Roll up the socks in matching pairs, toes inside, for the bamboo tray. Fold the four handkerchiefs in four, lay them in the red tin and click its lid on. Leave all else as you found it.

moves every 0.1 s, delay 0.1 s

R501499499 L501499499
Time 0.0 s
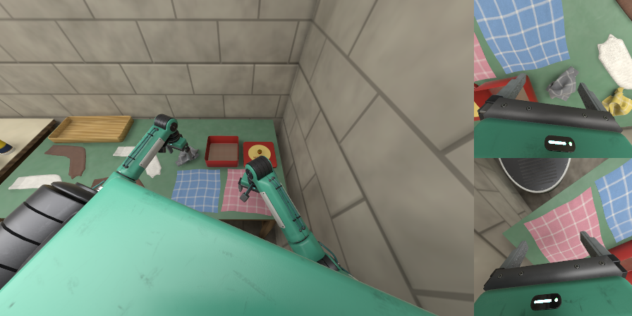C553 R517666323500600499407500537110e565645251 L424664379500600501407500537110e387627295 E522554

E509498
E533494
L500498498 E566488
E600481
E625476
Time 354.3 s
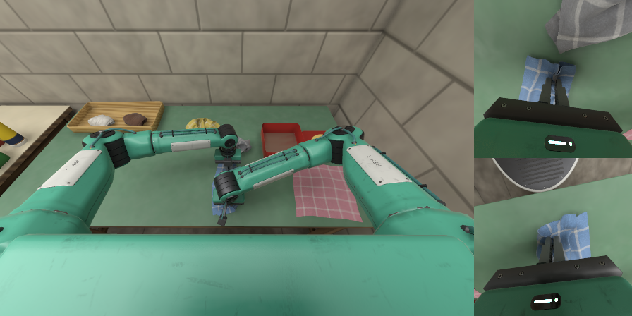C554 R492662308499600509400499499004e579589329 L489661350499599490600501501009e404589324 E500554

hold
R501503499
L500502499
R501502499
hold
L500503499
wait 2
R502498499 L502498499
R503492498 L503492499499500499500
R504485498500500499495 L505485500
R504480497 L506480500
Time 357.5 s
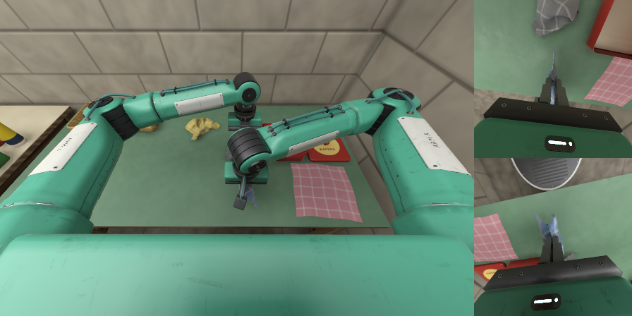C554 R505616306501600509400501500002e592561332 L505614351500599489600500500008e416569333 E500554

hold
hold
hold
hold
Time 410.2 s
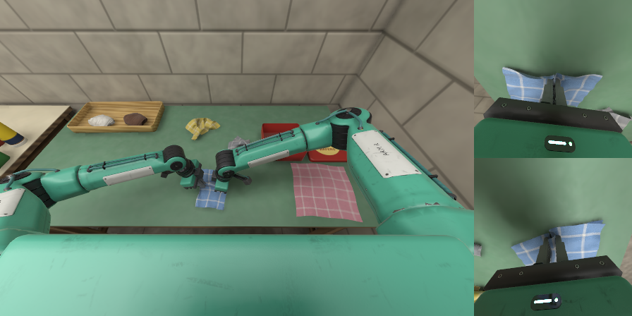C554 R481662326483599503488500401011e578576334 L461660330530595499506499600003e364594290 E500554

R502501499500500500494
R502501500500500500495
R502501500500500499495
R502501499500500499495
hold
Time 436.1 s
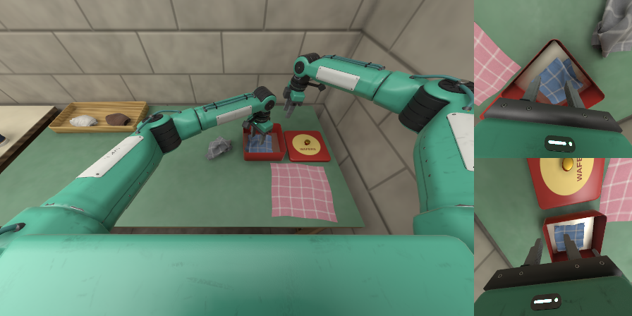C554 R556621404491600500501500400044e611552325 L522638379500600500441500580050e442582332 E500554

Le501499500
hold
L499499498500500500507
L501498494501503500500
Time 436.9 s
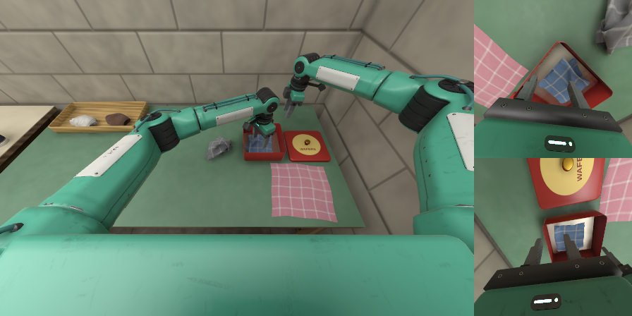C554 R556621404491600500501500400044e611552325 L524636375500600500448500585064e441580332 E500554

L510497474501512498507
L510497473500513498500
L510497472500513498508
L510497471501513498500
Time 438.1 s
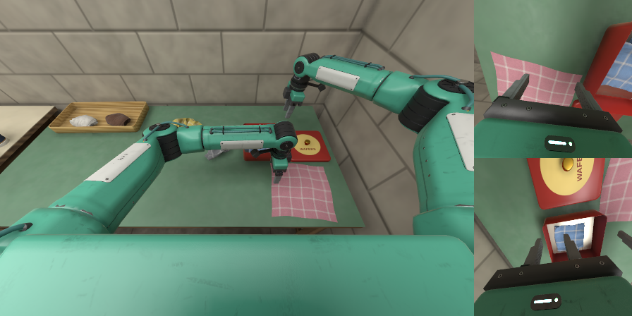C554 R556621404491600500501500400044e610552325 L539644337505600501502499600101e443588330 E500554

L505520481500506500500
L503519487500503500500
L501517492
L500516495
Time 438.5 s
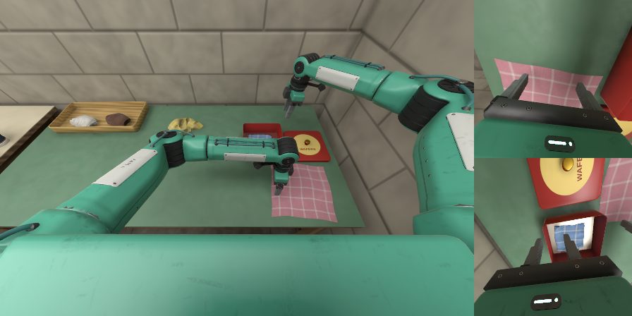C554 R556621404491600500501500400044e610552325 L541653331505600500510500600101e446593327 E500554

L500515495
L500512496
L500508497
L500504498
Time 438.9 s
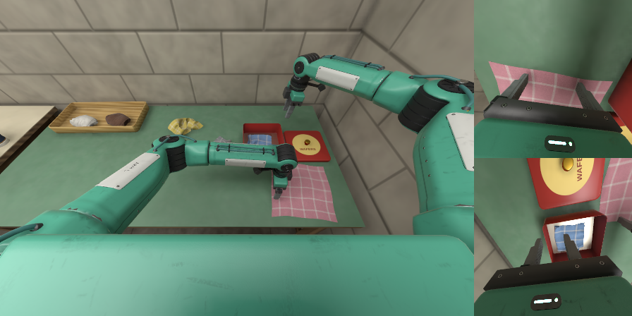C554 R556621404491600500501500400044e610552325 L542659329505600500509500600101e447597325 E500554

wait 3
L499499499
L499500499
L499501499
L499501499
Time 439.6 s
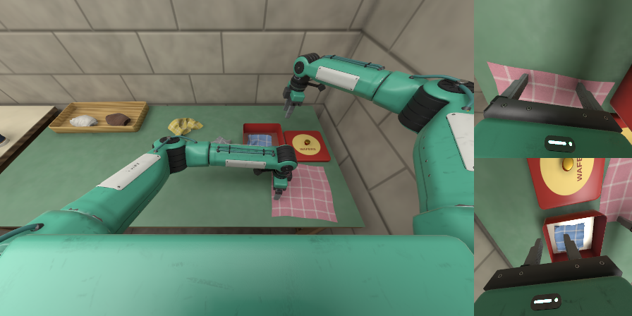C554 R556621404491600500501500400044e610552325 L542660329505600500509500600101e447597325 E500554

L497501499
L493501499
L488501499
L484501499500499500500
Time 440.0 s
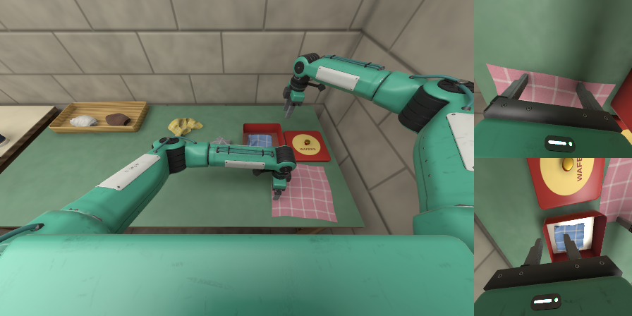C554 R556621404491600500501500400044e610552325 L541661329505600500510500600101e446598325 E500554

L482501499
L480502499500499500500
L477502499500499500500
L474502499500499500500
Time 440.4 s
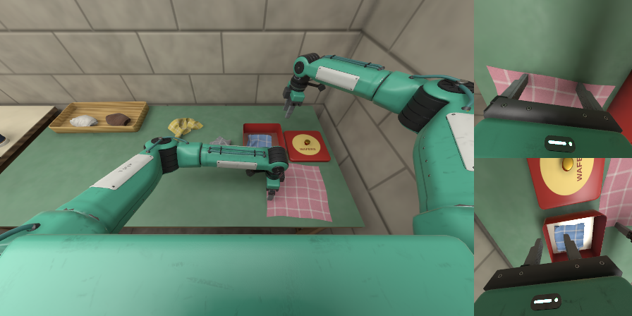C554 R556621404491600500501500400044e610552325 L534662329505600500508500600101e439598325 E500554

L473502498500499500500
L472502498500498500500
L471503499
L469503499
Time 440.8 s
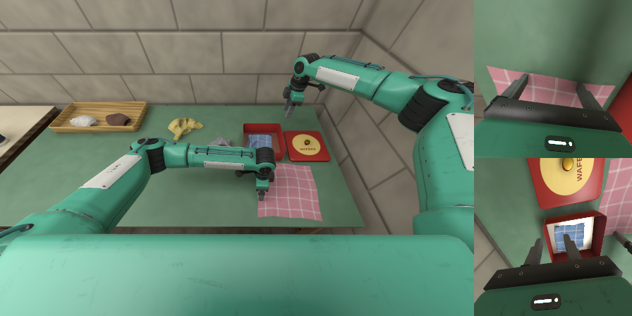C554 R556621404491600500501500400044e610552325 L524661328506600500506500600101e429599325 E500554

L468503498500499500500
L468503498500498500500
L468503498
L468503498500499501500
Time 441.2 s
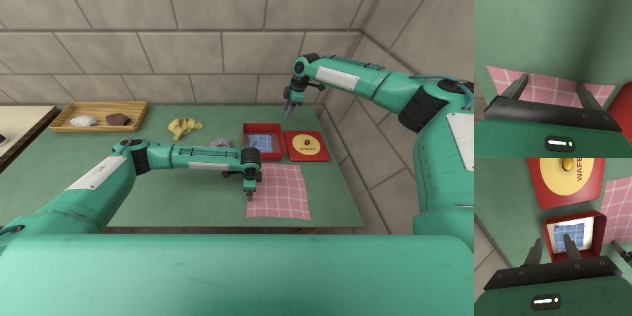C554 R556621404491600500501500400044e610552325 L513661328506600500505500600101e416598323 E500554

L468503498500498501500
L468503499
L469503499
L471503498500499500500
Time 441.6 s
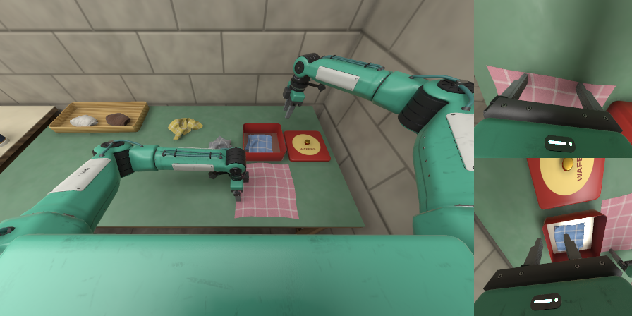C554 R557621404491600500501500400044e611552325 L499661327506600500502500600101e404597320 E500554

L472503498
L474503498500499500500
L475503499
L477503499500498501500
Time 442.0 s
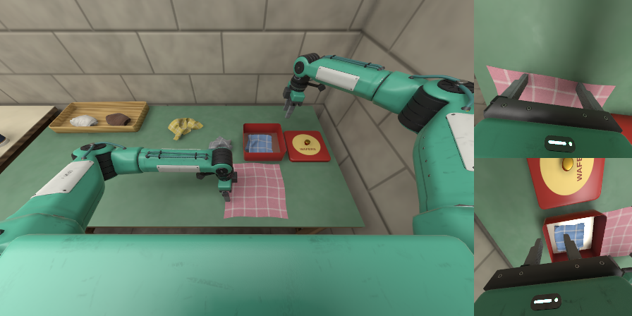C554 R557621404491600500501500400044e611552325 L488661327506600500501500600101e394595316 E500554

L480503498
L483503498
L485502499
L488502499
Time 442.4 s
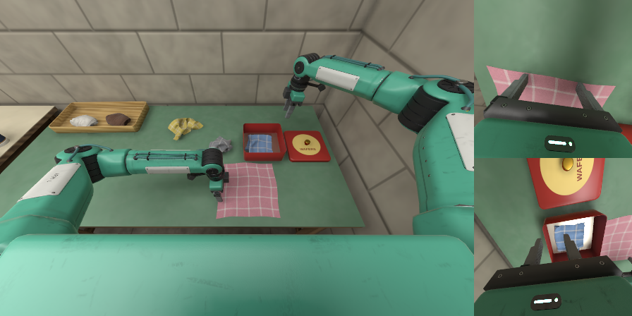C554 R557621404491600500501500400044e611552325 L480661327505600500499500600101e387594312 E500554

L492502499499499500500
hold
L498503499500500500500
hold
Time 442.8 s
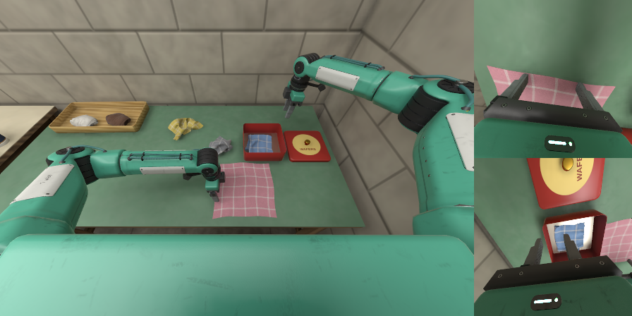C554 R557621404491600500501500400044e611552325 L477661327506600500499500600101e384593311 E500554

L499502499
R494499496500502500500 L498500499500500500495
R485500490500506499500 L497497499500502500500
R476500484500510498500 L496492499499504500495
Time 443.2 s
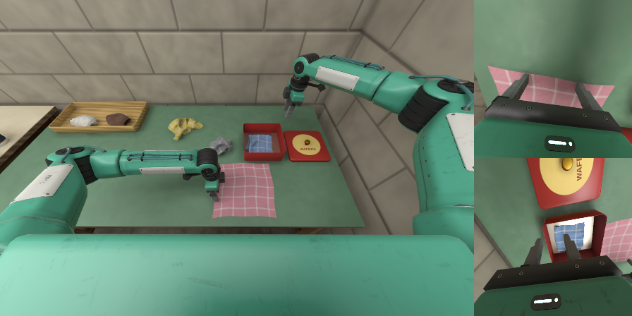C554 R556621404491600500500500400044e611552325 L477661326506600500499500600096e384593310 E500554

R468501479499513498500 L494486500499505500500
R463502476499515499500 L493483500500505500495
R460503473500517499500e488496506 L493483500500506500500e497493500
R463503471500517498500 L494484500500507501495e496490502
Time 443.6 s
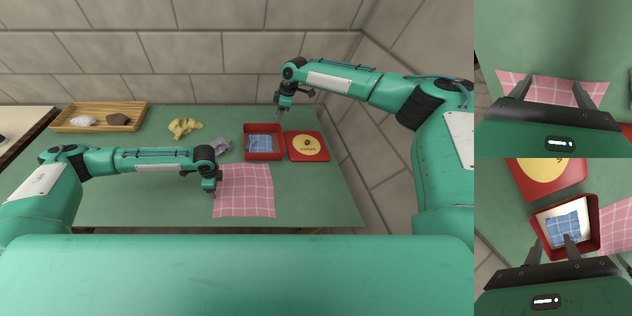C554 R544622396494600501482500402044e609552326 L475657327506600499506500600086e382590310 E500554

R468502470499517498500 L494486500500508501500e496488503
R475504469499517499500 L495488501500508500496e496489502
R481504467499516499500 L495490501500508500500e496491501
R485504464499515499500 L496491503500509500496
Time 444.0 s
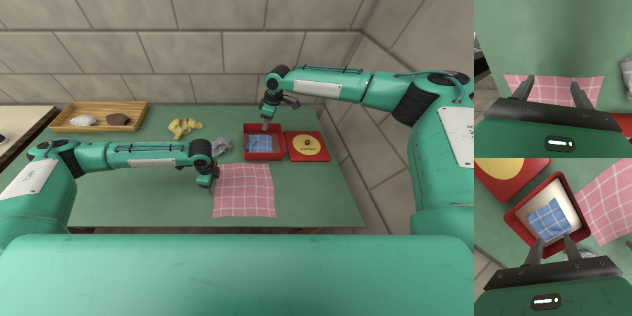C554 R530624383497600502458500409044e606549328 L472651327505600498517501599077e380585311 E500554

R488505462499514500500 L496491505500510500500
R489506460499514500500 L496492507500511500495
R490506459499514500500 L495492508500511500500
R490507458499514500500e502499499 L496493509500512500496
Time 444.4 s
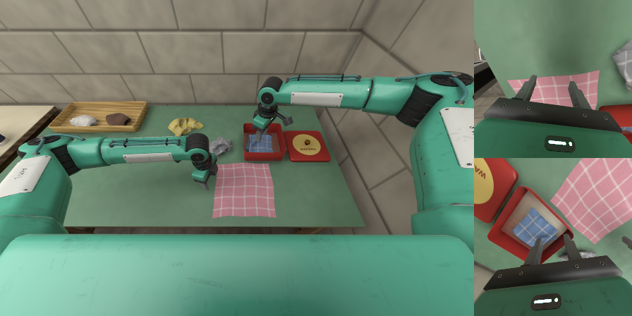C554 R525626368499600501440500420044e607549327 L470647329505600498531501595068e378582311 E500554

R491508457499514499500 L497494509500513500500
R491508458499514499500 L498496509500514500496
R491508460499514499500 L498497510500513500500
R491509462499514500500 L500498510500514500497
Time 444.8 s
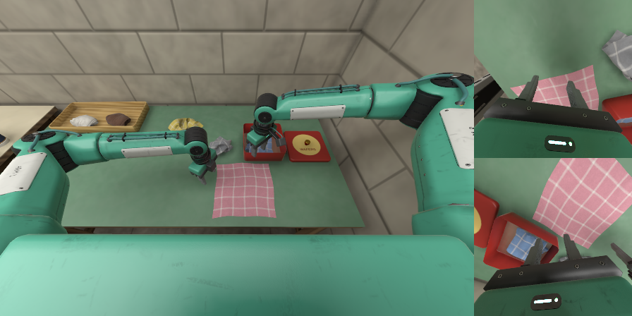C554 R521630350500600501425500434044e608550327 L469645334504600497548501587060e378579312 E500554

R490510463500513500500 L503499511500515500500
R490511463500513500500e491508504 L507500512500516500497
R489512463499513500500e490507505 L512500514501516500500
R489513464499513501500 L516500515501517500497
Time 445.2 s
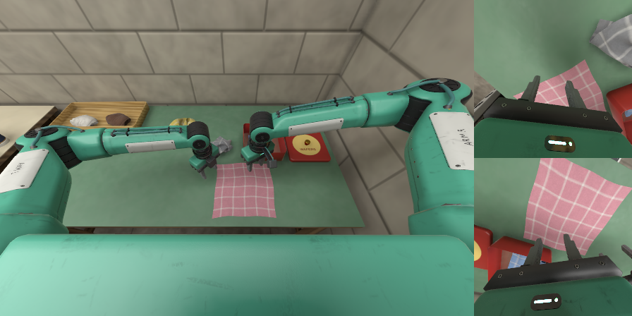C554 R517634335501600501413501450044e606553328 L470645339503600495566501575054e380578315 E500554

R489514464500513501500 L519501516500518500500
R490515466500513500500 L520502515500518500497
R491514468500512500500 L521502514500517499500
R492513472500511500500 L521502513500516499496
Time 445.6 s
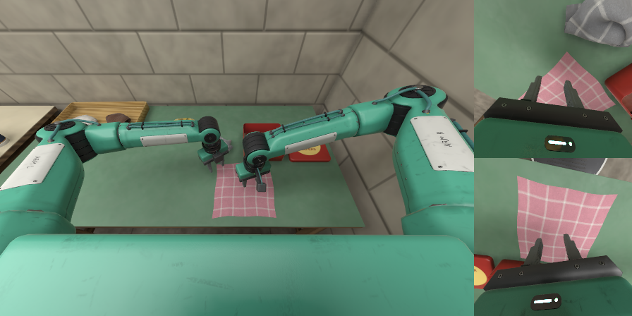C554 R512640320500600500405500468044e601559330 L477646345502600495583501555048e389577320 E500554

R493513477500510500500 L521502511500515500500
R494513481500508500500 L521502509501514500500
R495512485501507501500 L521504507501513500500
R496512486501507501500e494510501 L522506506500513500500
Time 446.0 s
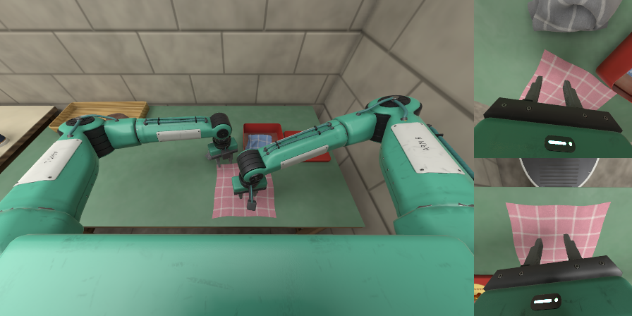C554 R509646310500600500402501482044e596566331 L486647351501600494594501535044e399578325 E500554

R496512488501506500500e492510501 L523508506500512500500e526502509
R496511489501506500500 L524509505500512499500e526502508
R496511490501505500500 L524510505500511499500
R497510491501505500500 L523511503501510500500
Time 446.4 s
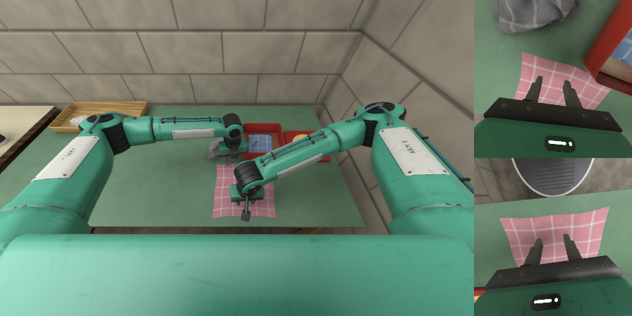C554 R507651305500600502400500491044e593571331 L496650354500600494598501517044e409578329 E500554

R498509491501504500500 L521510503501509500500
R498507493501503500500 L517507503500507500500
R498506494501503500500 L513505502500505500500
R498504496 L508503501501504500500
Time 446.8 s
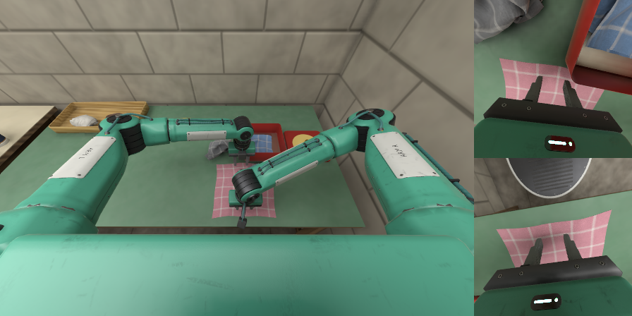C554 R506655302500600503400500497044e590575330 L503655356500600494600501505044e418581331 E500554

R499501498
hold
L500499499
hold
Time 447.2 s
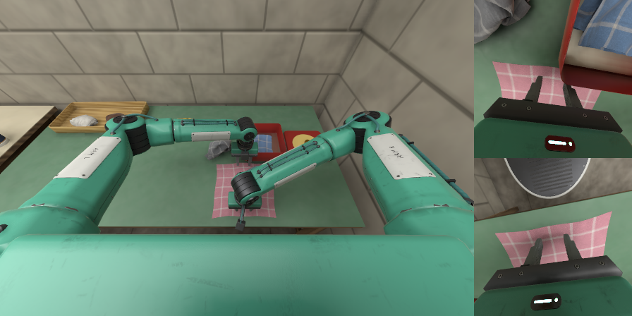C554 R506656301500600504400500499044e590577330 L506656356499600495600501501044e421581331 E500554

hold
hold
R500500500
hold
hold
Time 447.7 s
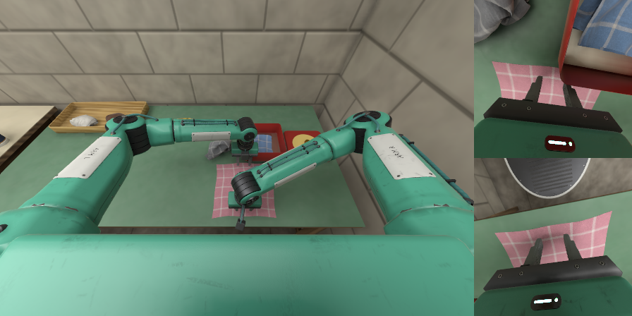C554 R506656301500600504400500499044e590577330 L507656356499600495600501501044e421581331 E500554

hold
R502505499 L500504500500500499500
R504510498 L500508500
R505512497 L500510500
R504511498 L501509500
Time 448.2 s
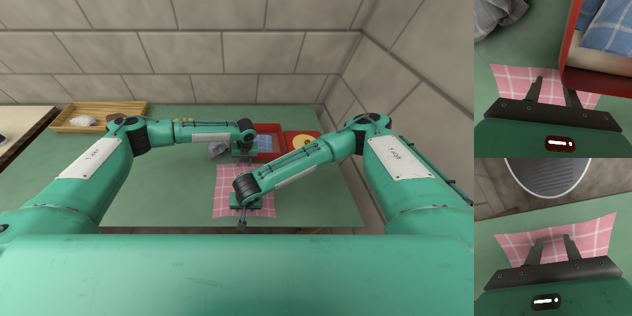C554 R507659301500600503400500499044e591578330 L507658357500600495600500501044e421582330 E500554

R502507499
L500501499
hold
hold
L500500499
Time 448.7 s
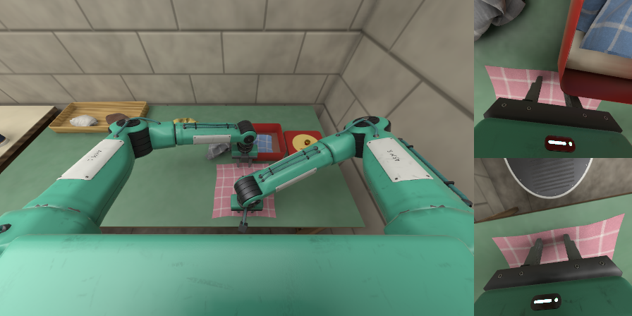C554 R508662301500600504400500499044e592580329 L507660357500600495600500501044e422584330 E500554

R500501499 L500501499
R500502499 L500502499
R500502499 L500503499
R500502499500500500497 L500503499
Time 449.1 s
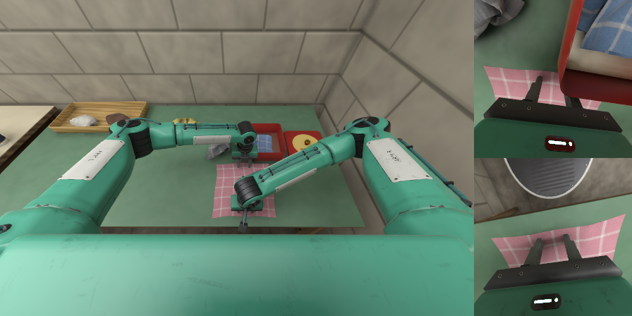C554 R508662301500600504400500499044e592580329 L507661357500600495600500501044e422584330 E500554

L499503499500500500497
R500502499500500500496 L499503499500500500494
hold
L500503499499500500497
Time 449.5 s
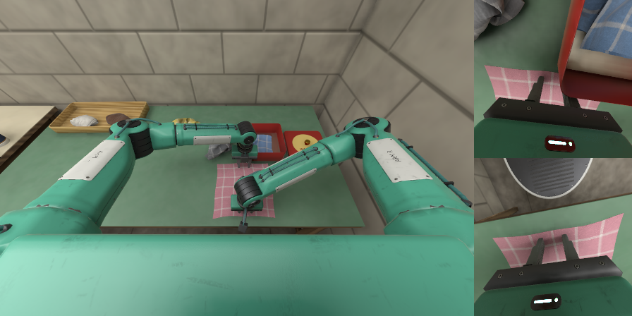C554 R508662301500600504400500499037e592581329 L507661357500600495600500501038e422585330 E500554

hold
R500502499500500500495 L499503498500500500497
L499502498
R500502499500500500497 L499502498500500500497
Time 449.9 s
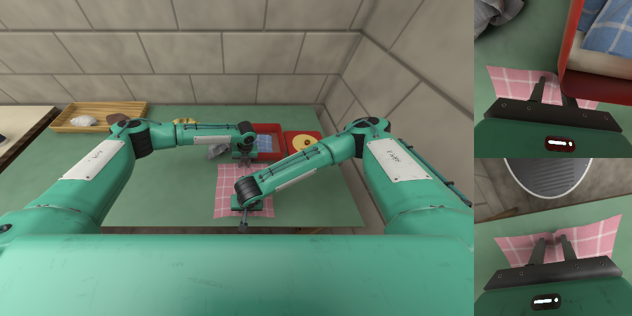C554 R508662301500600503400500499033e592581329 L507661357500600495600500501033e422585330 E500554

L500502499499500500490
R500501499500500500497 L500502499499500500497
L500503499500500500500
R500502500
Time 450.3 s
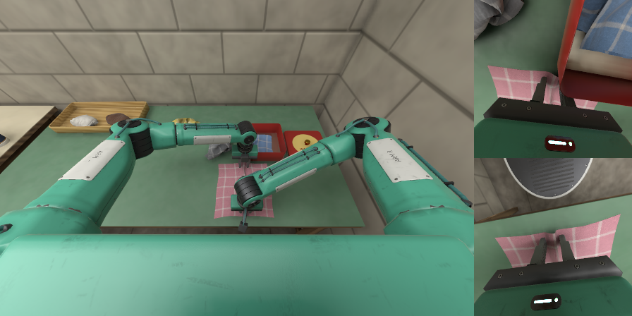C554 R508662301500600503400500499027e592580329 L507661357500600494600500501027e422585330 E500554

L499502498
hold
hold
R500502499501500500495 L499503499500500500495
hold
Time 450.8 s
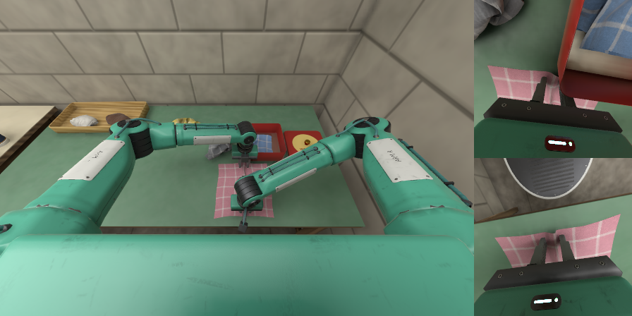C554 R508662301500600503400500499027e592580329 L507661357500600495600500501027e422585330 E500554

R500502499500500500500
R500502499500500500497
L499502498
hold
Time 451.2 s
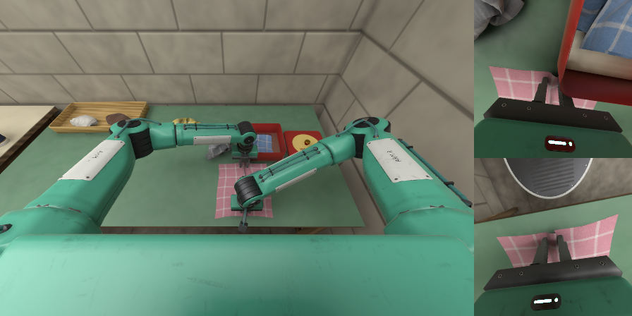C554 R508662301500600504400500499020e592581329 L507661357500600495600500501022e422585330 E500554

R500502499500500500497 L499502499499500500495
L499503499
hold
L500502498
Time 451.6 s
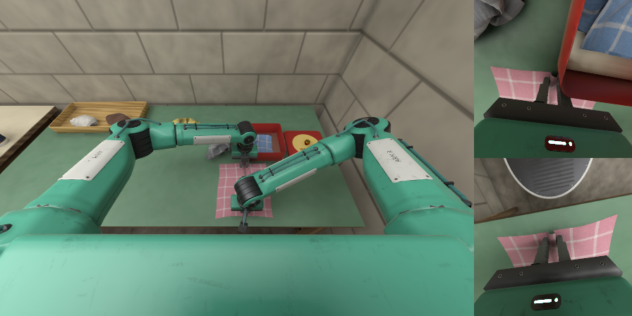C554 R508662301500600504400500499017e592581329 L507661357500600494600500501017e422585330 E500554

R500502499500500500495 L500502498500500500495
hold
R500502500500500500497 L499503498500500500497
hold
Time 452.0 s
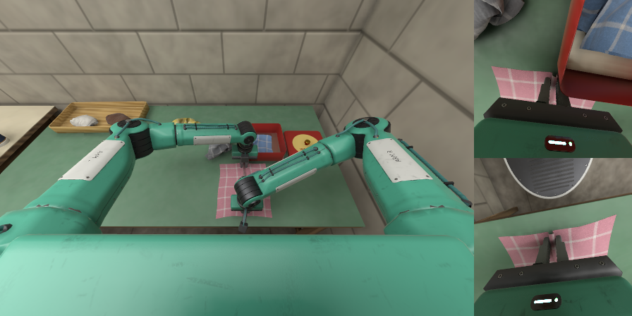C554 R508662301500600504400500499012e592581329 L507661357500600495600500501012e422585330 E500554

R501502499500500500494 L499502499500500500494
R501502499500500500494 L499503499499500500494
R500502499500500500495 L500503499499500500495
R500502499500500500495 L500503499500500500495
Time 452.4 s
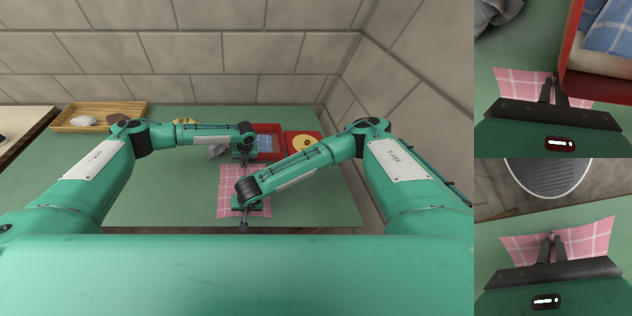C554 R508662301500600503400500499010e592581329 L507661357501600494600500501010e422585330 E500554

R500502499500500500495 L499502499500500500495
hold
L499503499
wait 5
R500498499 L499498498
R500494498 L499494498
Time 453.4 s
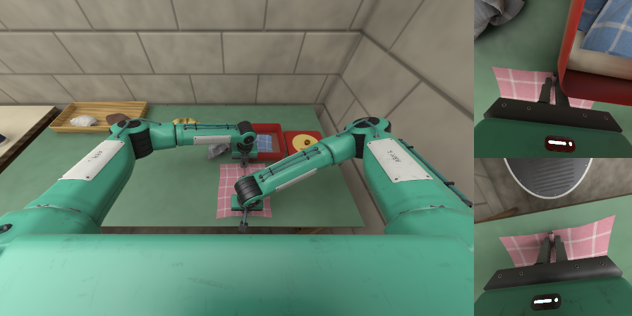C554 R508662301500600503400500499010e592581329 L507661357501600495600500501010e422585330 E500554

R500488498 L500488498
R500484497501501500500 L500483497
R500482497 L500480497
R500480497 L500479497500500501500
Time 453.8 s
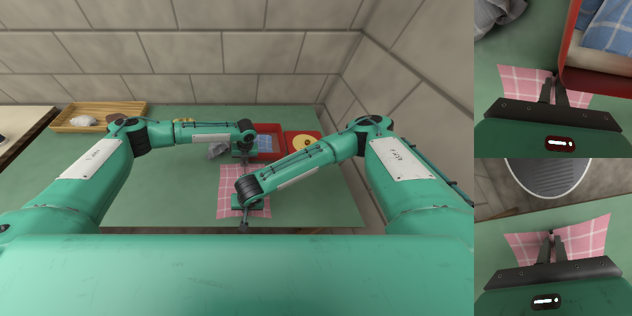C554 R508658300500600504400500499010e592579329 L507657356500600494600500501010e421583330 E500554

R501476497 L501476497
R502473496e502481504 L503472497
R503468497 L504467497
R505465497 L505464497
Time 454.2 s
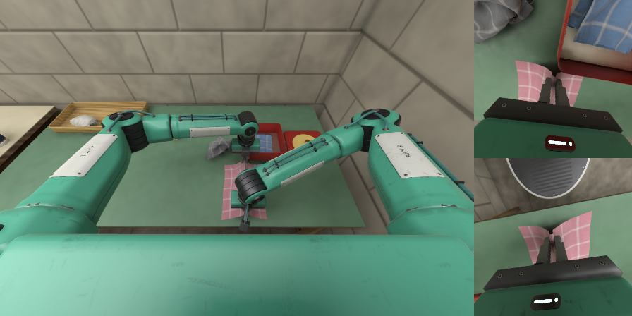C554 R508648299500600504400500500010e593573330 L507647355500600494600501501010e420578332 E500554

R506464497 L505463497
R506466497 L506466497e505480505
R504472497 L505472498e505484504
R503479497 L503479498e502490502
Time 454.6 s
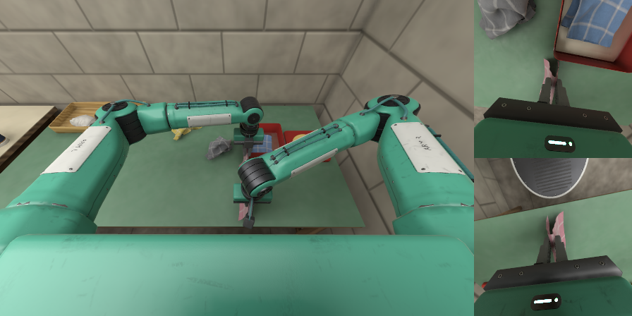C554 R511634299500600504400500500010e596564331 L510633354500600494600500501010e421571334 E500554

R501489498 L501489498
R500496499
hold
hold
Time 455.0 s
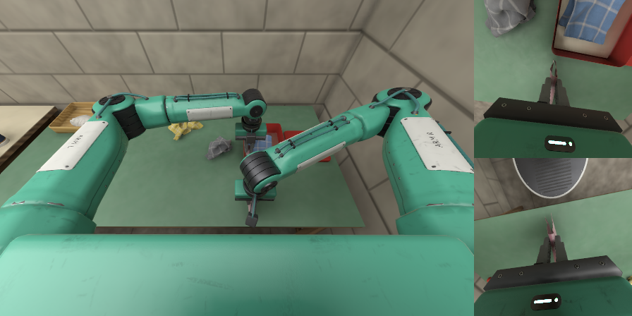C554 R512628298500600504400500500010e597560331 L511627354500600494600500501010e422568334 E500554

hold
hold
hold
hold
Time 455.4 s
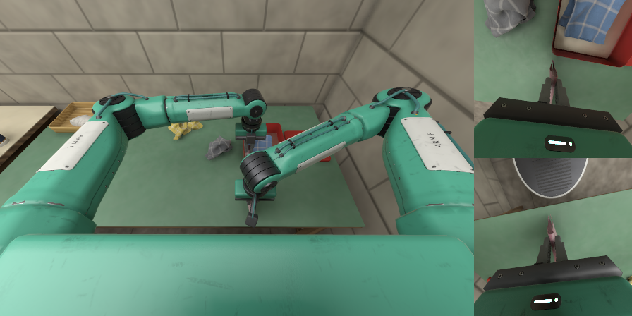C554 R512628298500600504400500500010e597560331 L511627354500600494600500501010e421568334 E500554

hold
hold
hold
hold
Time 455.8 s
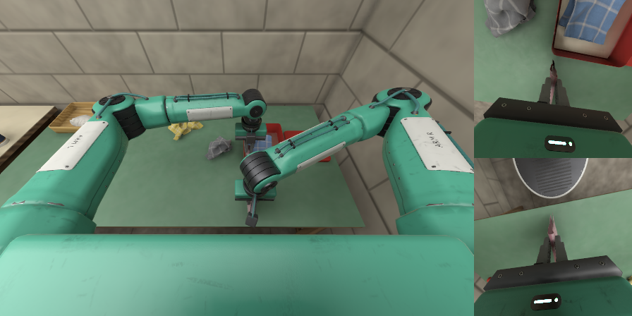C554 R512628298500600504400500500010e597560331 L511627354500600494600500501010e422568334 E500554

hold
hold
hold
hold
